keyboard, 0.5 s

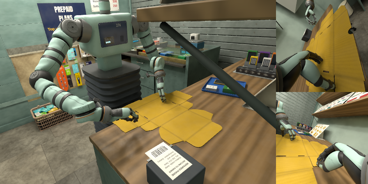R -50 398 574, 38 80 46, 92 -37 -12, 0, tips 13 35 102, 18 45 104, 4 48 104. L 119 437 838, 25 97 -5, 11 3 99, 69, tips 13 1 104, 18 -80 105, 4 -81 105. Base. Camera 1311, -3 43 90, 100 6 0

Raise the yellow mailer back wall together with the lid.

R> d20 f8 s24 i12 e9 j1 z8 thumb -2 -17 8 index 1 12 6 middle 0 5 2 L> a1 w2 k12 l6 x1 thumb -1 0 0
